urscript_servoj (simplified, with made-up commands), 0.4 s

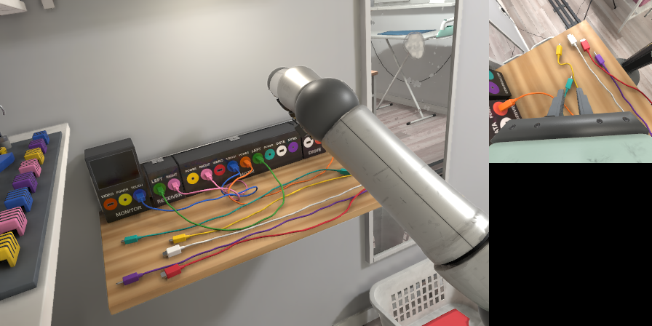R joints -8 47 -52 68 6 86 100, 546 -277 84, -36 -35 -86, -70 72 0, 24. Torso joints 460. Base. Camera -17 473 482, 72 -57 -40, -66 -73 -15
servoj([-0.1440, 0.8194, -0.9105, 1.1809, 0.0997, 1.4944, 1.7423])
rq_move(200)
set_torso([0.460])
set_base([0.000, 0.000, 0.0000])

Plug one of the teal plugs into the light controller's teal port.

servoj([-0.0488, 0.9152, -0.9212, 1.1141, 0.1997, 1.5954, 1.9372])
set_base([0.000, 0.000, -0.0001])
